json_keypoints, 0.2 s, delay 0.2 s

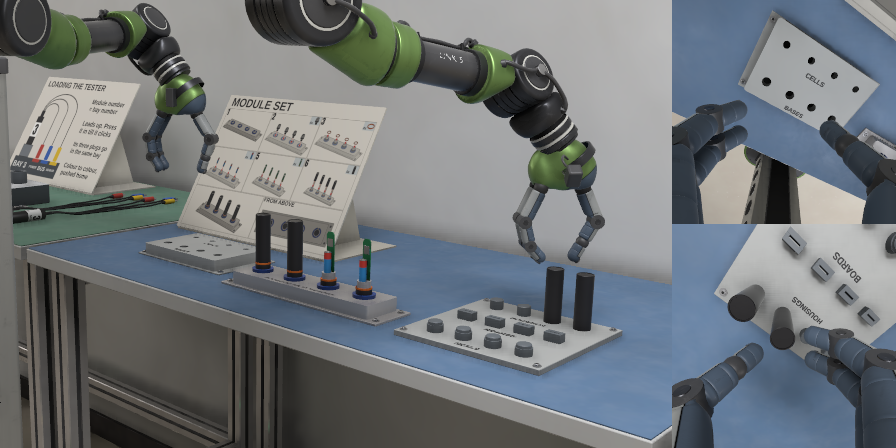R 593 -380 109, -1 1 -100, -72 70 1, 33, tips 0 -26 146, 12 25 146, -12 25 147. L 485 299 167, 1 1 -100, 43 -90 -1, 60, tips 0 39 146, 12 -38 147, -12 -38 147. Base. Camera -533 -1002 388, 72 66 -20, 68 -73 2
{"right": {"points": [594.0, -380.8, 228.9, 612.4, -398.3, 108.6, 574.1, -360.9, 109.2], "thumb": [0.0, -26.0, 145.6], "index": [11.5, 24.7, 146.4], "middle": [-11.5, 24.5, 146.7]}, "left": {"points": [483.9, 297.3, 287.3, 502.5, 262.7, 167.1, 467.9, 334.6, 167.5], "thumb": [0.0, 38.9, 145.6], "index": [11.5, -38.1, 146.8], "middle": [-11.5, -38.0, 146.6]}, "base": [0.0, 0.0, 0.000]}

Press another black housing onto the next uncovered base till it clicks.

{"right": {"points": [594.7, -384.0, 225.1, 613.5, -402.1, 104.9, 575.1, -364.6, 105.2], "index": [11.5, 24.8, 146.3], "middle": [-11.5, 25.0, 146.7]}, "left": {"points": [483.7, 297.6, 287.3, 502.4, 262.7, 167.1, 467.6, 334.9, 167.5], "thumb": [0.0, 38.7, 145.4], "index": [11.5, -38.5, 146.7], "middle": [-11.5, -37.3, 146.9]}, "base": [0.2, 0.1, 0.000]}
